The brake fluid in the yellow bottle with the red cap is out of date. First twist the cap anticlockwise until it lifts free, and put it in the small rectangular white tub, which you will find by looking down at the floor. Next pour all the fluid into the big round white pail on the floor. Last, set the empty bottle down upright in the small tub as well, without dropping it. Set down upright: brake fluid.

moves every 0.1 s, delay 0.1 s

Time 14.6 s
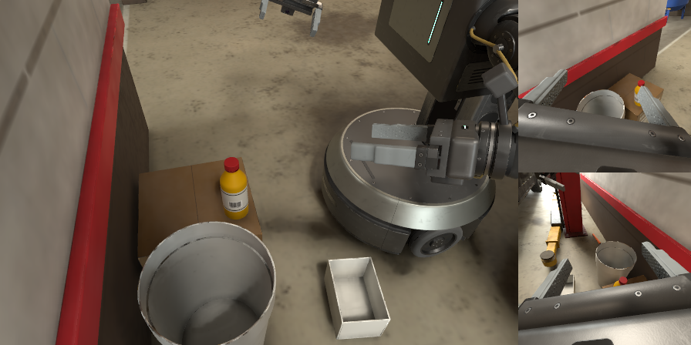C546 R509591446484525405406468508110e500606560 L528583340411523540546540579110e632612315

hold
R499503499500501500500 L497502502
R497509498500502499500 L492506506500500500495
R495518495500503498500 L484513512
R492526492500505497500 L476519518500500500495
R490535489500507496500 L470525523498501499500
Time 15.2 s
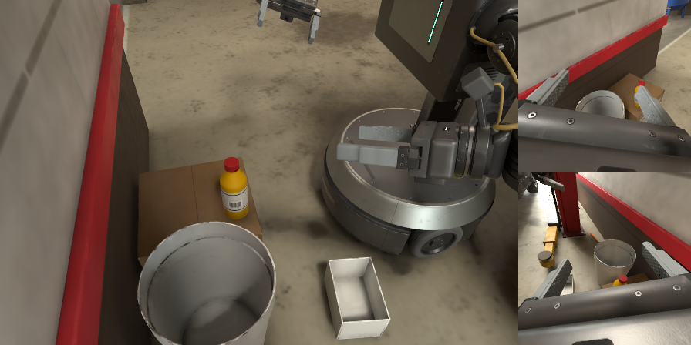C546 R507596444481525405405470511110e501610559 L523587344411523540546540579100e631612315

R488540488500508496500 L467528526494501497500e488476491
R489538489500508496500 L469526525493502496495e494451486
R493527493500506497500 L479519517494502496500e497443488
R496516496500503499500 L490512506495500497500e501444493
R497510497500502499500 L493508503495500498500e499432497
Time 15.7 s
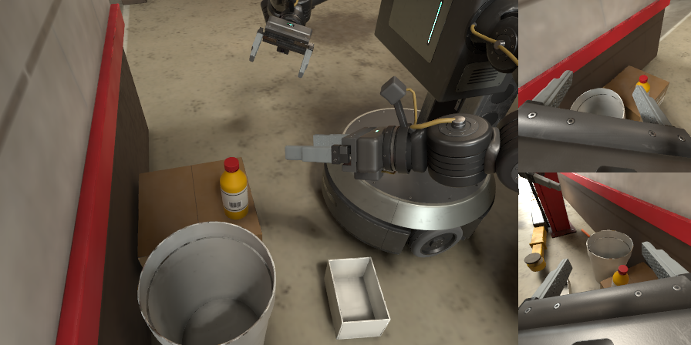C546 R502614439471527408406476523110e509630553 L509600354414532539551545574095e627589309

R496511497500503499500 L492509507495501497500e491432500
R496511497500503499500 L490509510496502497500
R497511496500502499500 L490508508496502497500
R497511496500502499500 L491508507495502497500
R497511497500502499500 L492508507495501497500
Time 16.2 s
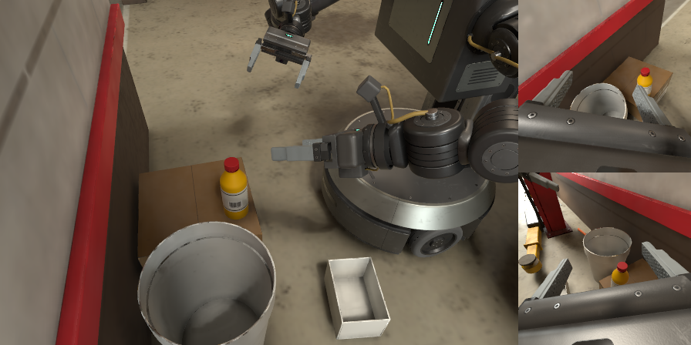C546 R500620437467528410406478527110e513637551 L504605359417541539555548568095e619562311

R495516496500503498500 L488512509493502496495
R491530491499506497500 L477523517486505491500
R487545487498509496500 L466534526479508485490
R485553487499511495500 L462539532477511483500
R486553488499511495500 L464539532478512483495e411471548
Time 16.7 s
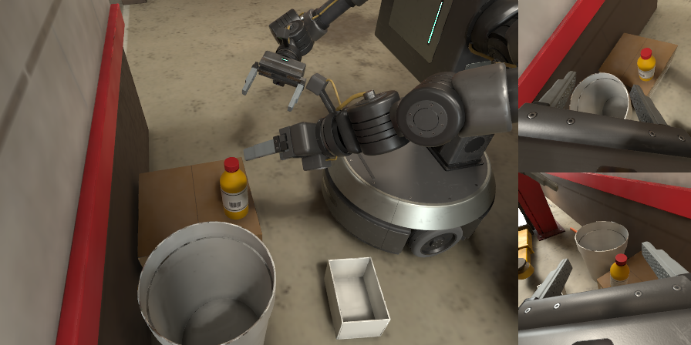C546 R495635432460529413409483537110e524650547 L492616368429562533569552550085e596543319

R488553488498511496500 L469538533479513482500e421493544
R489551490498511496500 L475534534481513483495e432508540
R492542494499509497500 L483527531485511486500e449520528
R494533496499508498500 L490521526489509489500e462536512
R495529495499507498500 L495516520492508491500e472544502
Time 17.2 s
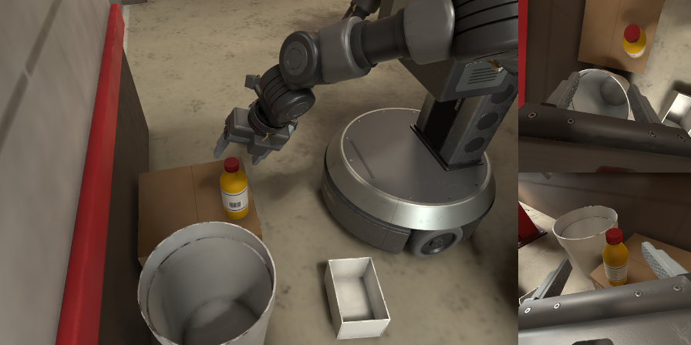C546 R490661428447530421415491553110e548668539 L479634385457588520590540515075e557540341

R496522496499505498500 L498508510495504495500e484530500
R497511499
L500498500
hold
hold
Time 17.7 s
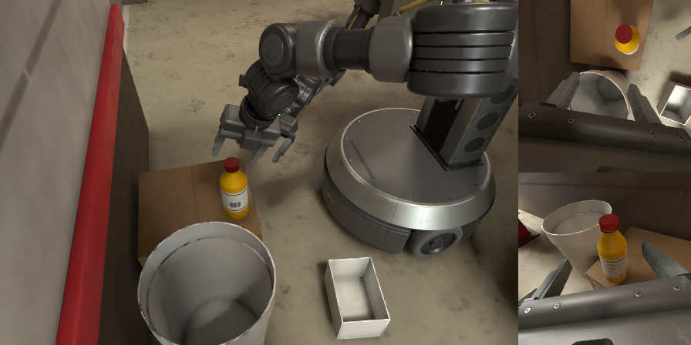C546 R488668426443531423418493558110e554671535 L478638389464592517593535508075e549553342

L501499499
L502498494500501501500
L506498485500501502500
L511497475500501504500e522494482
L516496467500502506500e532491477
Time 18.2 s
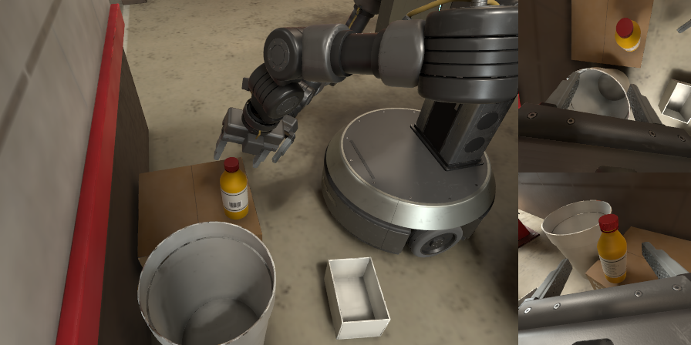C546 R488668426443531423419493558110e554671535 L480637385462591517592537507075e552552339

L522496462501502507500e542493471
L529497462502502508500e550496468
L535498466504503509500e556501467
L539499473506503510500e561508468
L541501483508502511500e564513471
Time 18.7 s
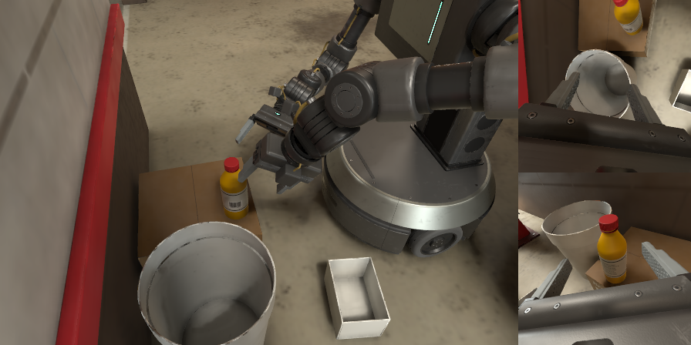C546 R488668426443531423418493558110e554671535 L494635366450583523586551505075e575550324

L540501494509501512500e562520476
L537500505510501512500e558526480
L532498513511501512500e552529485
L526495517512500512500e545530490
L520493518511500510500e535529494
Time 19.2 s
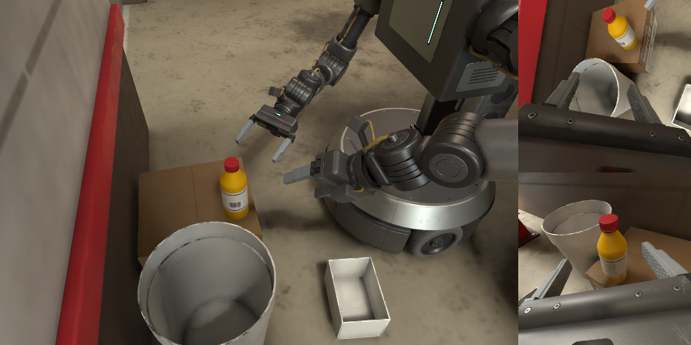C546 R488668426443531423418493558110e554671535 L514635366434565538573567515075e606561311

L515494517509500508500e527525496
L511495514506500506500e518518498
L506496508504500504500e511509499
L502498503e504503500
Le500500500
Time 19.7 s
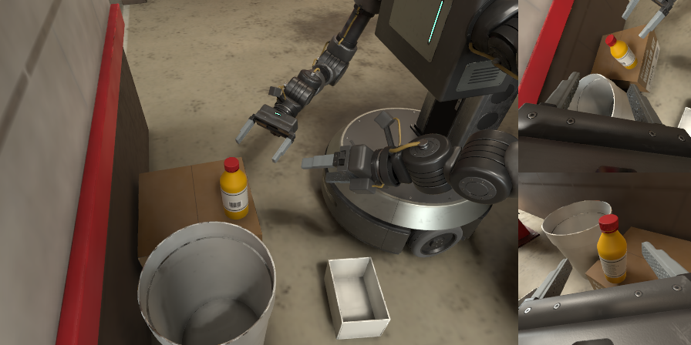C546 R488668426443531423419493558110e554671535 L520632372426551545565572524075e619572309

hold
hold
hold
hold
L500500498
L501500496499499499500
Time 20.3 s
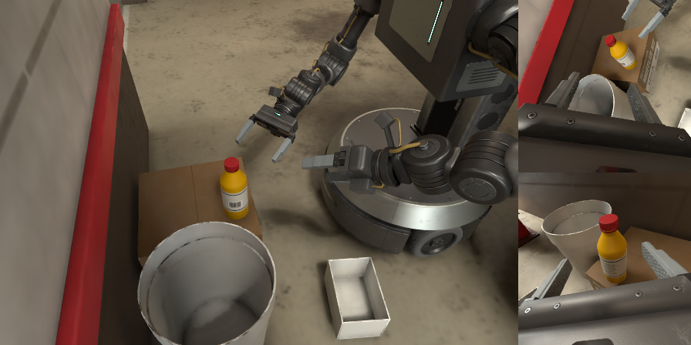C546 R488668426443531423418493558110e554671535 L520632372427551545565572524075e619572309

L502500495499498499500
L503501494500498499500
L503502492500498499500
L503502491500497498500e509509501
L503502492500497498500e508508501
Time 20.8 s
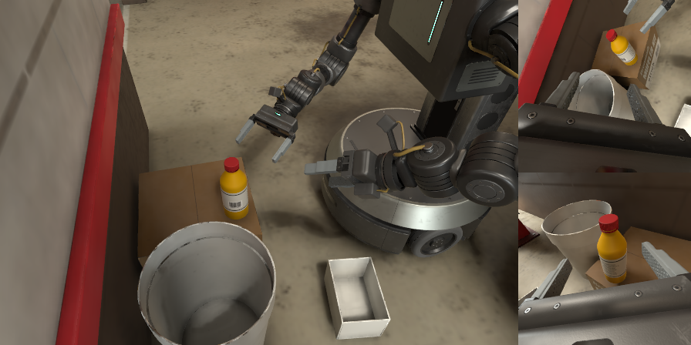C546 R488668426443531423418493558110e554671535 L521633369426553542565571526075e624576309

L503503493500497498500e508512501
L503504494501497497500e508516501
L503505495501498497500e508518501
Re499500500 L502505498501499497500e505521501
L501505501502499497500e502523501
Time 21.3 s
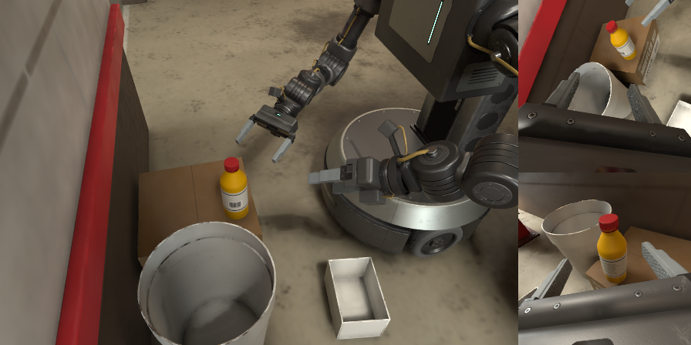C546 R488668426443531423419493558110e554671535 L523635366427556539567568530075e628584309

L499504504502500497500e498524501
L498505507501501497500e492526502
L496504510501501497500e487525502
L495504513501502497500e484523502
L494502515500504497500e480522502
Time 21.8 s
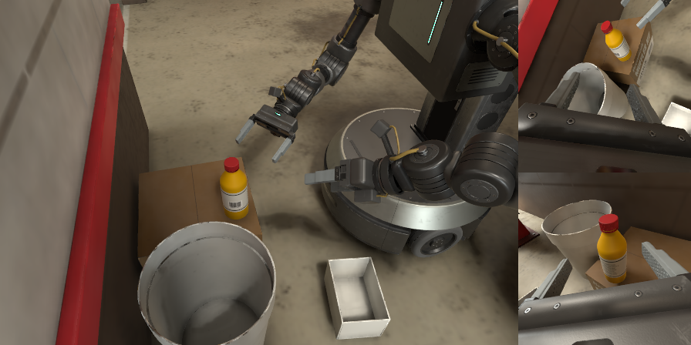C546 R488668426443531423419493558110e554671535 L522638369430558541571563531075e625597310

L493501516499505497500e476519502
L492500517499505497500e473515502
L492498518498506498500e471512503
L492497518497506498500e469509503
L492496517496506498500e468505503
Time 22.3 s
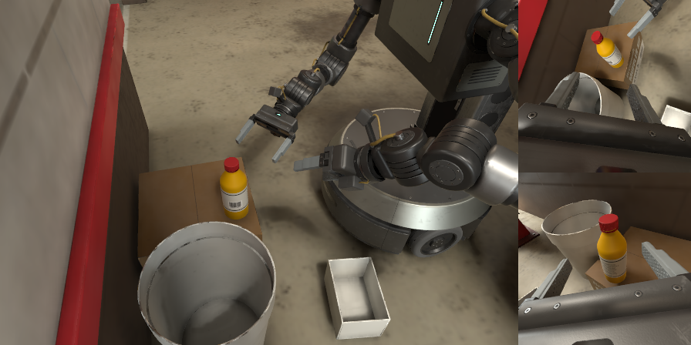C546 R488668426443531424419493558110e554671535 L518638378437562547576560522075e612606312

L493495515495507498500e468502504
L493494513494506498500e468498504
L493494512494506498500e469496504
L494494510494505499500e473494504
L495494508494504499500e477493503
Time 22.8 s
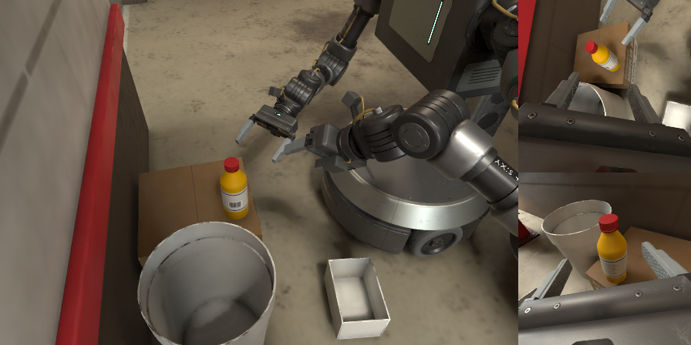C546 R488668426443531423419493558110e554671535 L514635386445569547580559507075e595607314

L496494506494504500500e479492504
L496494505494504500500e480491504
L497495504495503500500
L497496502496502499500
L498497501
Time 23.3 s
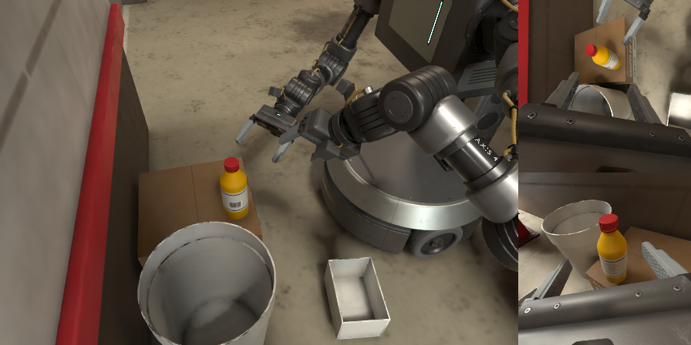C546 R488668426443531423419493558110e554671535 L512632389448574543581559496075e583602316

L499499501499500500500
hold
hold
L500501500
R500502499 L497505502498500498500e493493501
R499505499499501500500 L494511504497500496500e486491504
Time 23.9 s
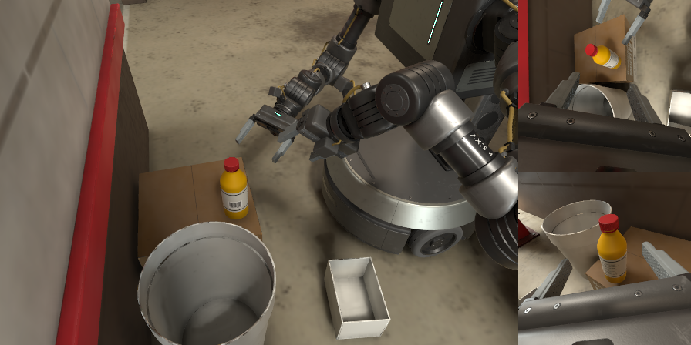C546 R488668426443531423419493558110e554671535 L511632389448574542581559495075e582602317

R499508499499502499500 L488520507494501493500e474492509
R498511498499502499500e500500499 L483530510492501491496e462491516
R497516497499503499500e494499501 L478536514490501488500e450486524
R496520497499504499500e493498501 L473537516488501486496e442481533
R496523497499505499500e495498498 L468530519487501485500e437473543
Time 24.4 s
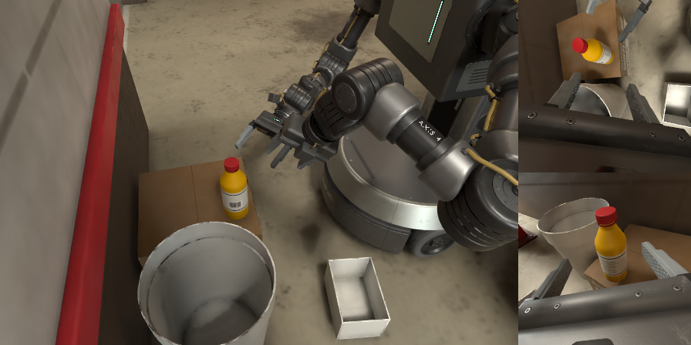C546 R487673425441530425420495560110e554671535 L504645394460586533588546488071e566597323

R496524497499505498500e495498496 L465522521487501485500e436465553
R496523496499504498500e494498495 L461512524487501485500e438458564
R496521497499504499500e494498495 L460504524487501485496e444456575
R497517498499503499500 L463499522488500487500e454461579
R498513498499503499500 L468498519490500489500e466470576
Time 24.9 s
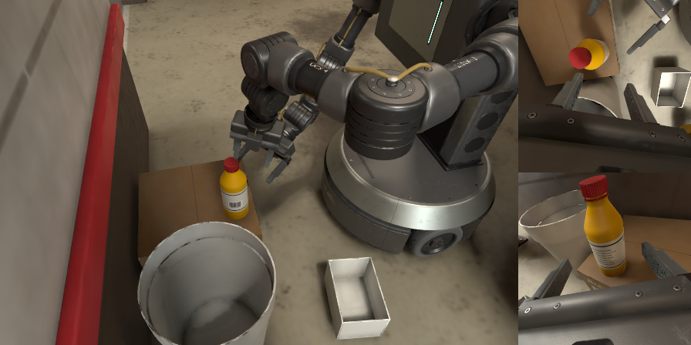C546 R485686423436530429426499567110e551670533 L485655405487599511596515478065e534578354

R498509498 L477497514493500492500e479481559
R499506499 L485498509496500496500e489488539
R499503499500501500500 L492499504
hold
L500500500500500500500
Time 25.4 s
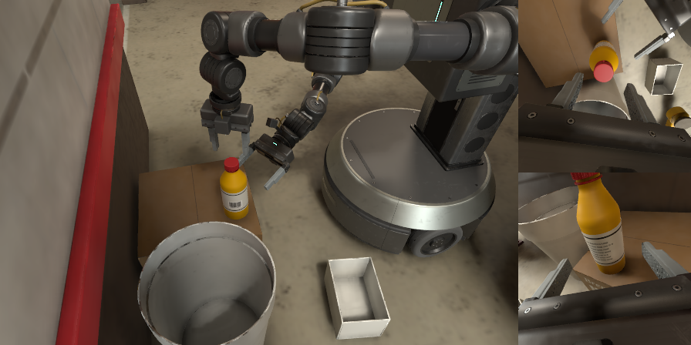C546 R484690423434530431428500569110e552670531 L474654412500600500597500477065e524568381

hold
hold
R498501497 L500504500
R494503493500500500497 L500508500500500500496e499500503
R488505488 L500513500e499500504
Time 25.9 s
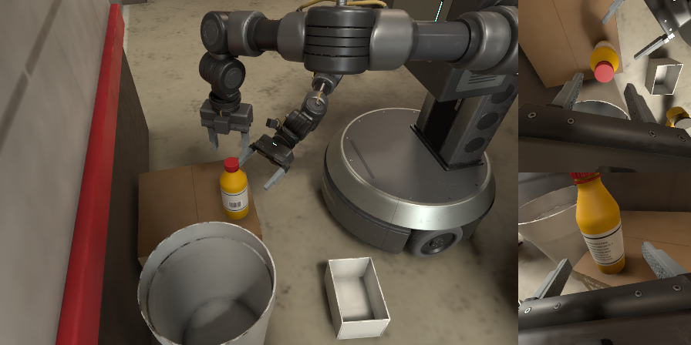C546 R484691422434530431428500569110e552670530 L474655412500600500597500477065e524569381

R484507484500500499494 L500516501500500500493e499503503
R481510479 L500520500e498509503
R479510478501500500490e478486476 L500521500
R482509482 L500518500
R486506487 L500513500
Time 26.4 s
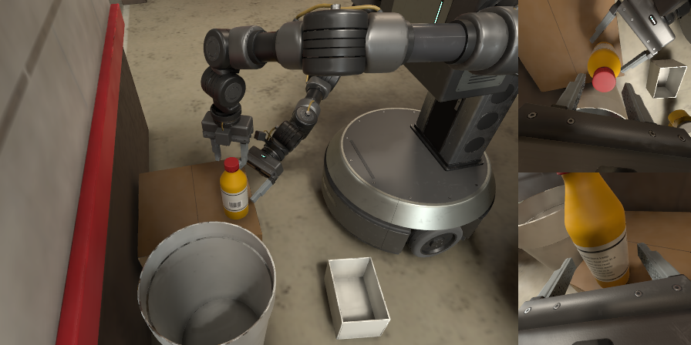C546 R475695413434531431428500569094e545666519 L474664412500600500597500477058e523572383

R492504490 L501508500
R495503494 L500505500500500500497
hold
hold
hold
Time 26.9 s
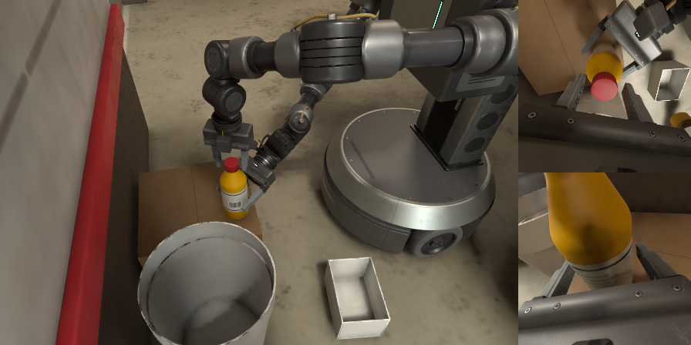C546 R470697408434531432428500569094e542663513 L473668412500600500597500477057e523575384

R500500500500500500468 L501499500500500500460
L500500500500500500460
L500500500500500500460
hold
hold
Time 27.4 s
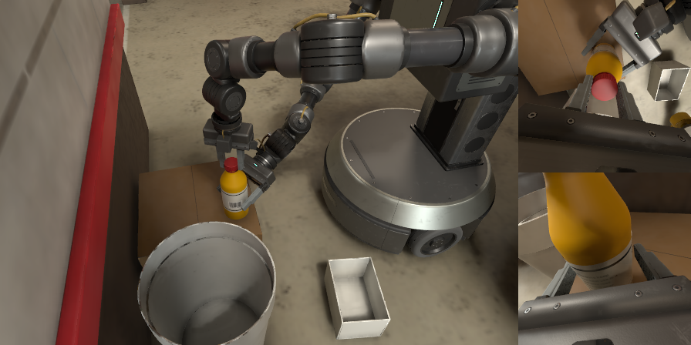C546 R470697408434531432428500569073e542663513 L474668412500600500597500477037e523575384

hold
hold
hold
hold
hold
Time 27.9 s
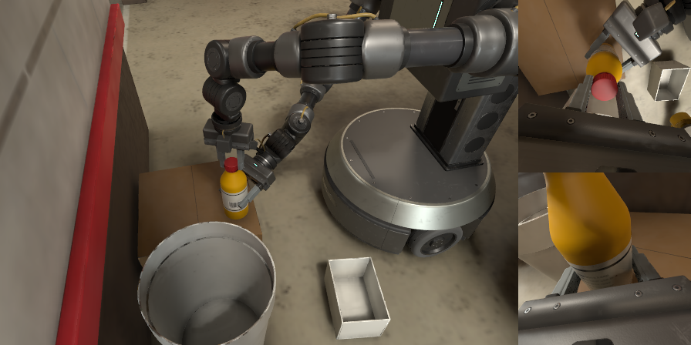C546 R470697408434531432428500569068e542663513 L474668412500600500597500477036e523575384

hold
hold
L500500500500489500500
L500500500500475500500
L500500500500461500500
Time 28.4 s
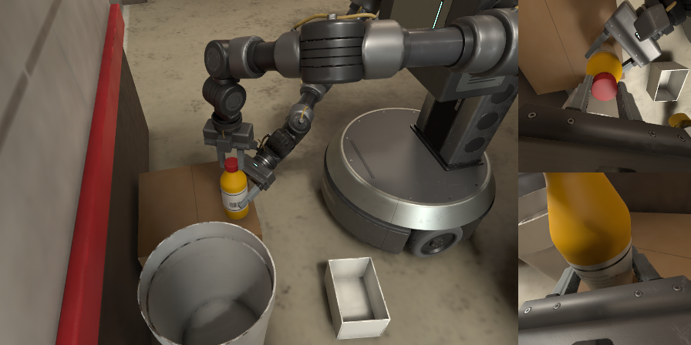C546 R470697408434531431428500569068e542663513 L474668412500600500598500482036e523575383

L500500500500451500500e500506498
L500500500500448500500
L500500500500447500500e500502498
L501500500499448500500e500500501
L501500500499448500500e500499501
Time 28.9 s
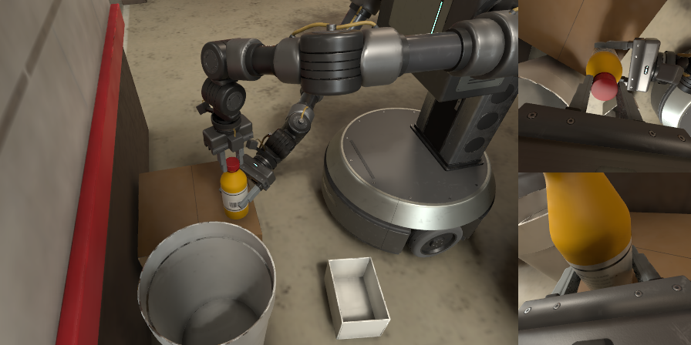C546 R470697408434531432428500569068e542663513 L473668412500600500578499563037e523578382

L501500500499447500500e500500501
L501500500499447500500e500500502
L501500500499448500500e500499502
L501500500499448500500e500498503
L501500500500447499500
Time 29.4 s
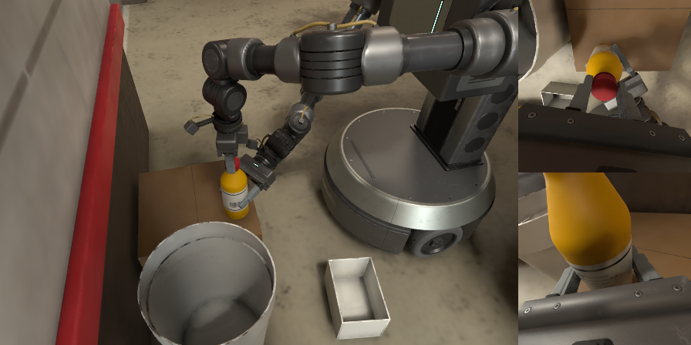C546 R470697409434531431428500569068e542663513 L473668412500600500493500600037e523578382

L500500500500447499500e499501501
L500500500500448499500e499497502
L501500501499448499500e498498502
L501500501499447499500e499499503
L501500500500447500500
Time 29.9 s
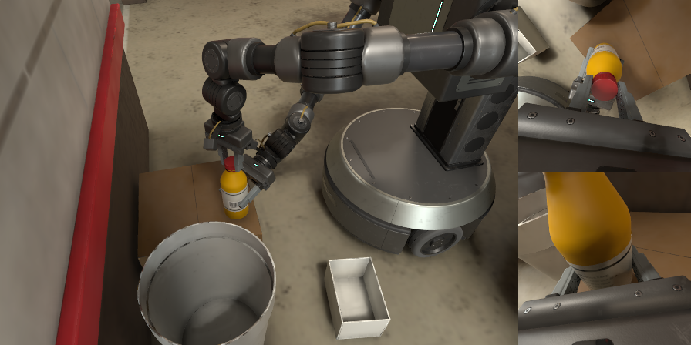C546 R470697409434531431428501569068e542663513 L473668412500600500414500550036e523578382

L501500500500448500500e500500500
Re499496499 L500500500500447499500e499496503
L500500501500447499500
L501500501500447499500e499502500
L501500500500448500500e500497501
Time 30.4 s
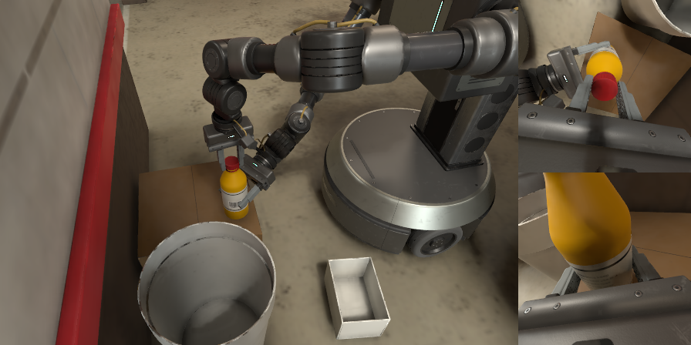C546 R470697409434531431428501569068e542663513 L473668412500600499410499456036e523578382

L501500501500447500500e500498502
L500500501500448499500e499500502
L500500500501449500500e501501501
L500500500501457500500e500499498
L500499500500467500500
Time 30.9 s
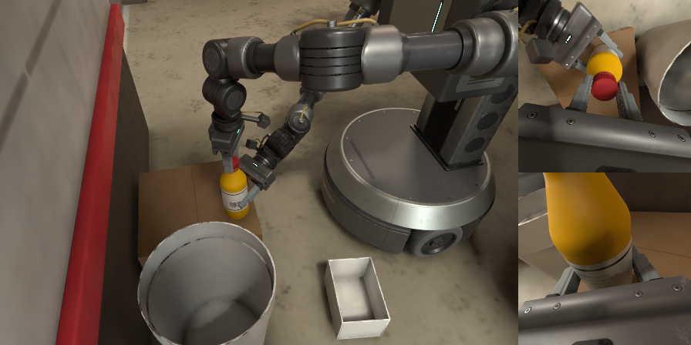C546 R470697409434531431428501569068e542663513 L474668412500600500484500401037e523577383

L500497500500482500500
L500496500500494500500
L500496500
hold
hold
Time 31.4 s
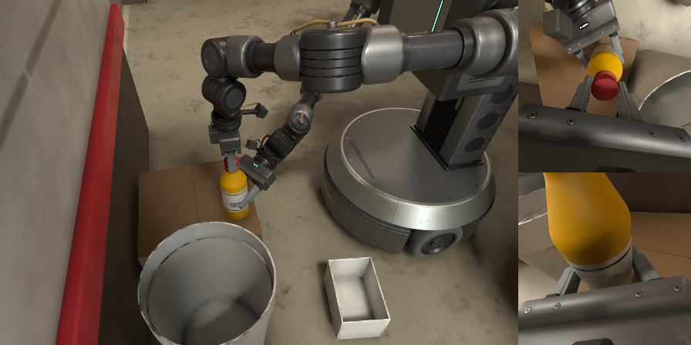C546 R470697408434531432428500569068e542662512 L474666412500600500515500401036e523577382

hold
L500497500
L500493500
L501489500500501500500
R500499500500500500540 L502487499500502500500
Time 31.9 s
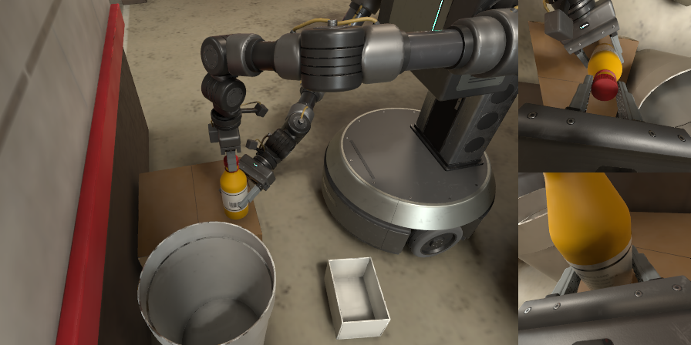C546 R470697408434531432428500569068e542662512 L474665412500600500515500401036e523576382

R500499500500500500540 L507488496500506500500
R500499500500500500540 L513492494499511500500e506485485
R500499500500500500540 L521501490498519501500e508483481
R500501501500500500527 L529509487498525500500
L534515484498529500500
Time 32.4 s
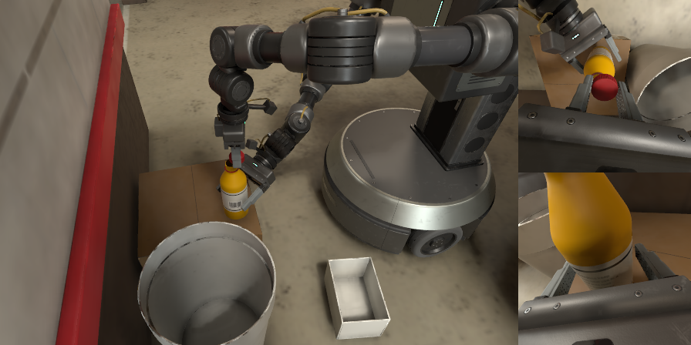C546 R470697408434531432428500569098e541663513 L479661409499600498497498400036e525570376

R501500501 L536518482497531500500
R505498504 L537519482496532499500
R509496509 L537519482496532499500
R515493516 L537519482496533499500
R520490523 L538519482496533499500
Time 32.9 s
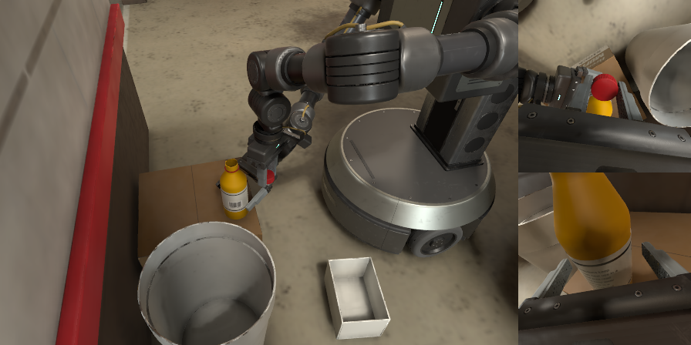C546 R472696410434531432428500569110e542664516 L498670400497600493444493418036e530570362

R524488528 L538520483496532498500
R525487532 L537520483496532497500
R523487535e515506540 L536519483496532497500e509514483
R521488536e514504540 L536519482495532498500e512522480
R516489534e511501536 L536521483495532497500e512527481
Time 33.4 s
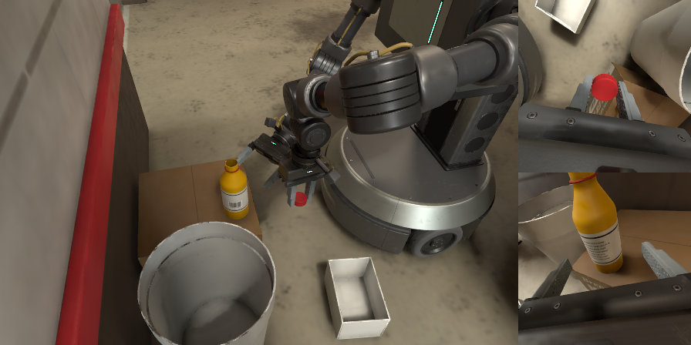C546 R484690426434531432428500569110e549669535 L518681390494599488407491466036e535575352

R512492529 L535524483495532496500
R508494521 L533526484495532496500e512529487
R505496513 L531528485494532496500e513535486
R502498507 L530531486494533496500e512534490
L529532486494532496500e515535490
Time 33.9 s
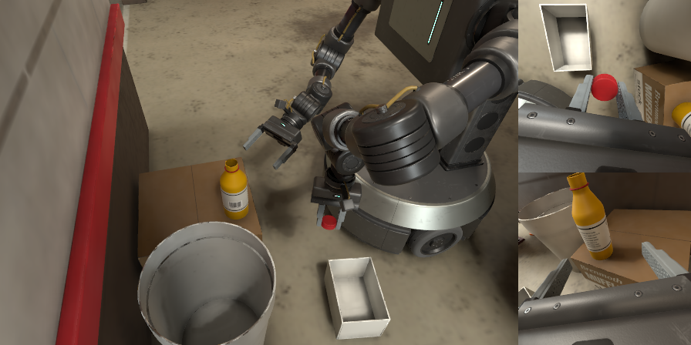C546 R491686439434531432428500569110e553668549 L536694381492598483403496525036e542591343

R500500500 L529532486494532495500e519536488
L529533486494532495500e525539487
L528532487494532495500e527536488
L527533487494532494500e530535488
L523533487494531494500e530530489
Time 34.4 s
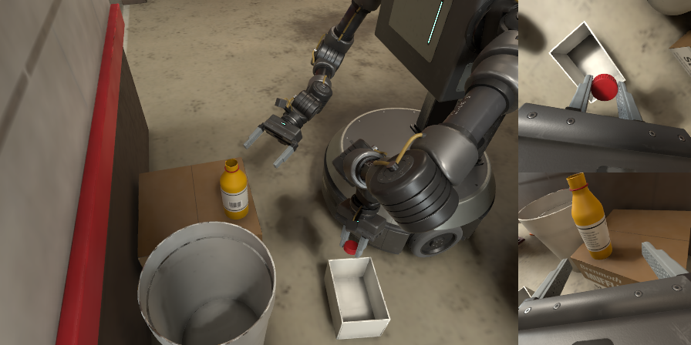C546 R491686440434531432428500569110e553668549 L551712374489597478434510575036e553610338

L519534486494531494500e531527490
L512531488494528494500e527522492
L506527490495523495500e518516496
L502520493497517496500e510509499
L500513496498511498500e507506499
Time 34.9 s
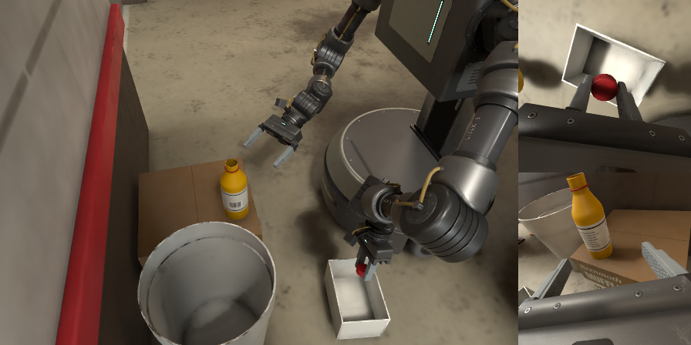C546 R491686440434531432428500569110e553668549 L560729367487595473482524595036e566624333

L499506498499506499500e504503499
hold
L500500500500500500500
hold
hold
L499504499
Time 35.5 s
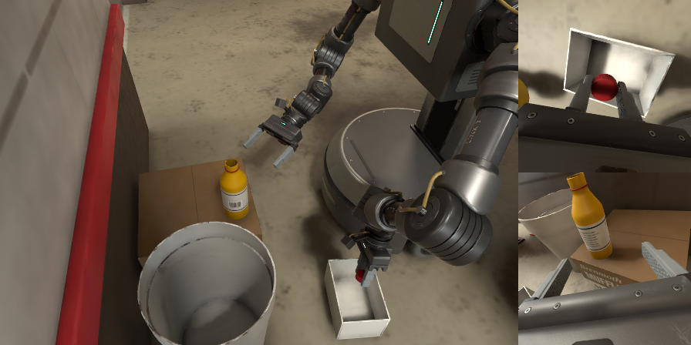C546 R491686440434531432428500569110e553668549 L560733366486595472492527596036e568625333

L498511498
L497520496
L496527493500499500500e512514502
L495535490e513518504
L495540488e507519510
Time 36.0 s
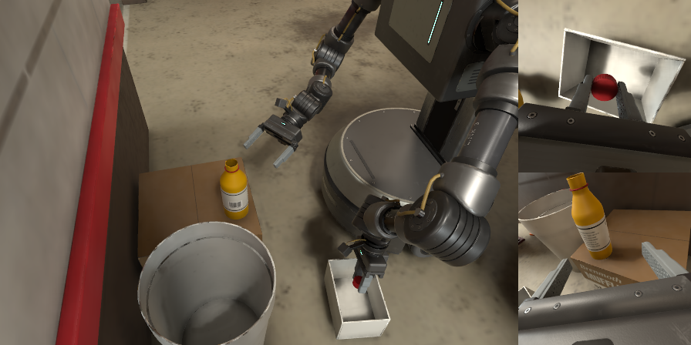C546 R491686440434531432428500569110e553668549 L558741364487595472492527596036e570629334

L494541489e501519514
L494539489
L495534490e507521514
L496528491e509519512
L497521493
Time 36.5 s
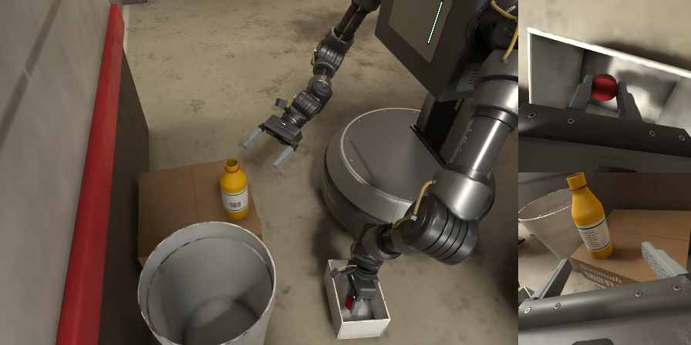C546 R491686440434531432428500569110e553668549 L555762358487595472491527596036e573640342

L498514496
L500509498
L499505499500500500513
L499502499
hold
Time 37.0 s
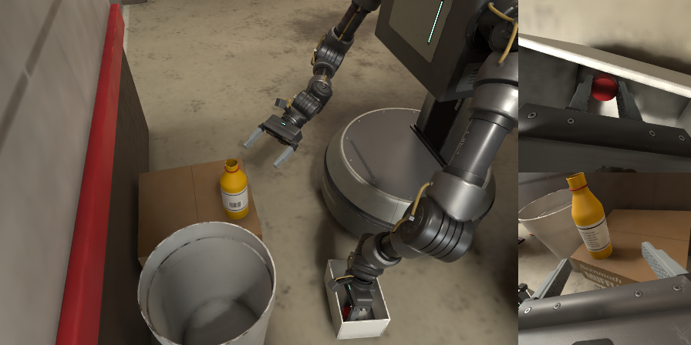C546 R491686440434531432428500569110e553668549 L554769356486595472491527596036e574645346

hold
hold
hold
L501494502
L502487504
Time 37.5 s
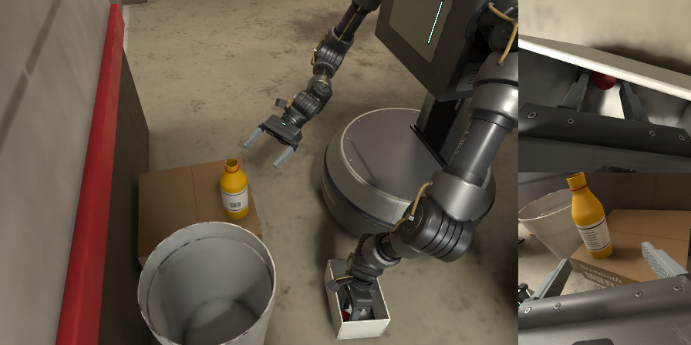C546 R491686440434531432428500569110e553668549 L554769355487595472491527596049e574645345

L503476507
L504467509
L505458512
L505452514
L501450516501500502500
